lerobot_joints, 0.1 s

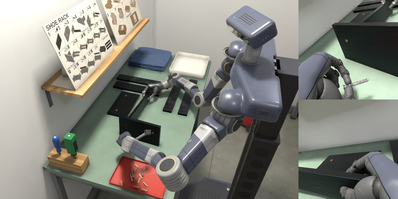R joints 15 27 34 57 59 -81 -40, 560 -268 49, 18 82 -54, 97 -6 22, 9, tips 16 38 123, 20 64 125, 3 61 125, -12 59 121, -28 59 110. L joints 57 73 -113 83 116 -28 -32, 506 151 60, -8 -32 -95, -77 62 -14, 0, tips 18 -37 106, 20 -53 108, 6 -45 63, -10 -43 56, -22 -41 51. Torso joints 610. Base. Camera 131 1002 1093, 24 -75 -62, -95 -31 0
{"right_j1.pos": 15.2, "right_j2.pos": 27.1, "right_j3.pos": 33.9, "right_j4.pos": 56.7, "right_j5.pos": 59.2, "right_j6.pos": -81.5, "right_j7.pos": -39.5, "right_grip.pos": 9, "right_thumb_x.pos": 15.8, "right_thumb_y.pos": 38.5, "right_thumb_z.pos": 123.4, "right_index_x.pos": 20.0, "right_index_y.pos": 63.8, "right_index_z.pos": 125.3, "right_middle_x.pos": 3.2, "right_middle_y.pos": 60.8, "right_middle_z.pos": 125.2, "right_ring_x.pos": -12.2, "right_ring_y.pos": 58.6, "right_ring_z.pos": 120.7, "right_little_x.pos": -27.8, "right_little_y.pos": 58.9, "right_little_z.pos": 109.5, "left_j1.pos": 57.2, "left_j2.pos": 73.3, "left_j3.pos": -112.6, "left_j4.pos": 83.4, "left_j5.pos": 116.4, "left_j6.pos": -27.7, "left_j7.pos": -32.3, "left_grip.pos": 0, "left_thumb_x.pos": 17.8, "left_thumb_y.pos": -36.7, "left_thumb_z.pos": 106.2, "left_index_x.pos": 20.5, "left_index_y.pos": -52.8, "left_index_z.pos": 108.0, "left_middle_x.pos": 6.4, "left_middle_y.pos": -44.8, "left_middle_z.pos": 62.8, "left_ring_x.pos": -10.0, "left_ring_y.pos": -43.5, "left_ring_z.pos": 56.2, "left_little_x.pos": -21.7, "left_little_y.pos": -41.4, "left_little_z.pos": 51.2, "t1.pos": 609.7, "forward.pos": 0.0, "left.pos": 0.0, "turn_left.pos": 0.0}

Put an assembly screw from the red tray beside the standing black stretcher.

{"right_j1.pos": 15.0, "right_j2.pos": 26.9, "right_j3.pos": 33.8, "right_j4.pos": 56.6, "right_j5.pos": 58.8, "right_j6.pos": -81.0, "right_j7.pos": -39.4, "right_grip.pos": 0, "right_thumb_x.pos": 16.1, "right_thumb_y.pos": 79.6, "right_thumb_z.pos": 97.4, "right_index_x.pos": 19.9, "right_index_y.pos": 35.8, "right_index_z.pos": 112.4, "right_middle_x.pos": 4.9, "right_middle_y.pos": 43.9, "right_middle_z.pos": 117.1, "right_ring_x.pos": -11.3, "right_ring_y.pos": 50.6, "right_ring_z.pos": 117.1, "right_little_x.pos": -27.7, "right_little_y.pos": 58.9, "right_little_z.pos": 109.5, "left_j1.pos": 51.5, "left_j2.pos": 80.2, "left_j3.pos": -120.7, "left_j4.pos": 86.2, "left_j5.pos": 113.4, "left_j6.pos": -11.4, "left_j7.pos": -14.9, "left_grip.pos": 0, "left_thumb_x.pos": 18.8, "left_thumb_y.pos": -42.8, "left_thumb_z.pos": 102.7, "left_index_x.pos": 20.6, "left_index_y.pos": -46.3, "left_index_z.pos": 103.4, "left_middle_x.pos": 6.4, "left_middle_y.pos": -44.9, "left_middle_z.pos": 63.2, "left_ring_x.pos": -10.1, "left_ring_y.pos": -43.0, "left_ring_z.pos": 56.7, "left_little_x.pos": -21.1, "left_little_y.pos": -41.3, "left_little_z.pos": 51.9, "t1.pos": 609.0, "forward.pos": -0.1, "left.pos": 0.0, "turn_left.pos": 0.0}
